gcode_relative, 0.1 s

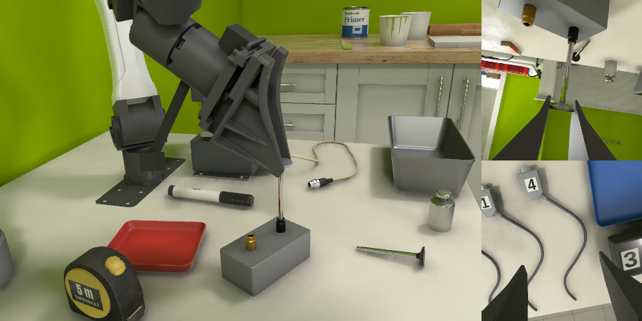R 398 -292 118, -8 3 -100, 2 100 3, 75. L 328 128 120, 83 -4 -56, 6 100 3, 24. Camera 415 -267 282, -28 89 -37, 96 29 -4

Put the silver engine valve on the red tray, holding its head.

T2 G91 G1 X-1.3 Y-4.0 Z15.0 A-2.3 B1.0 C0.8 S19.7
